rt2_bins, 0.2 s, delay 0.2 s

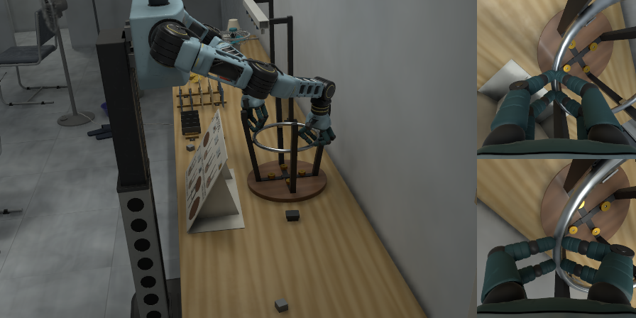R 535 -50 177, -7 8 -99, -76 64 11, 6, tips 18 -8 107, 19 13 107, -19 12 108, -19 -8 107. L 356 99 209, 15 -12 -98, 75 -64 19, 0, tips 18 4 131, 19 -8 131, -19 -7 131, -19 4 130. Base. Camera 62 -1725 1025, 10 88 -46, 99 -14 -5

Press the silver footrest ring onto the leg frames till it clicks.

0 126 129 127 128 128 128 255 128 128 128 128 128 128 128 128 128 128 128 128 125 128 127 128 128 128 255 128 128 128 128 128 128 128 128 128 128 128 128 128 128 128
